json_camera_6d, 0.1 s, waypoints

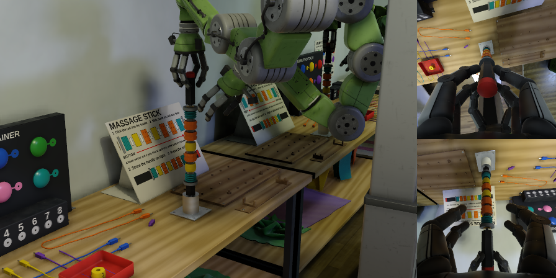R 18 -86 1500, -48 64 59, -63 22 -75, 70, tips 18 -43 147, 18 43 147, -18 43 147, -18 -43 147. L -57 -172 1537, 0 96 28, 74 -19 65, 21, tips 18 19 147, 18 -19 147, -18 -19 147, -18 19 147. Base. Camera 1414, 0 -96 -28
{"right": {"position": [0.018, -0.086, 1.500], "rotation": [0.611, 0.734, -0.298, -0.626, 0.217, -0.749], "gripper": 0.070, "thumb": [0.018, -0.043, 0.147], "index": [0.018, 0.043, 0.147], "middle": [-0.018, 0.043, 0.147], "ring": [-0.018, -0.043, 0.147]}, "left": {"position": [-0.057, -0.172, 1.537], "rotation": [-0.673, -0.209, 0.710, 0.740, -0.187, 0.646], "gripper": 0.021, "thumb": [0.018, 0.019, 0.147], "index": [0.018, -0.019, 0.147], "middle": [-0.018, -0.019, 0.147], "ring": [-0.018, 0.019, 0.147]}, "base": [0.000, 0.000, 0.000]}

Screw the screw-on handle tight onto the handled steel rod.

{"right": {"position": [0.019, -0.086, 1.500], "rotation": [0.609, 0.734, -0.299, -0.628, 0.215, -0.748], "gripper": 0.070, "thumb": [0.018, -0.043, 0.147], "index": [0.018, 0.043, 0.147], "middle": [-0.018, 0.043, 0.147], "ring": [-0.018, -0.042, 0.146]}, "left": {"position": [-0.056, -0.172, 1.537], "rotation": [-0.987, -0.048, 0.151, 0.159, -0.275, 0.948], "gripper": 0.021, "thumb": [0.019, 0.019, 0.146], "index": [0.018, -0.019, 0.147], "middle": [-0.018, -0.019, 0.147], "ring": [-0.018, 0.019, 0.147]}, "base": [0.000, 0.000, 0.000]}
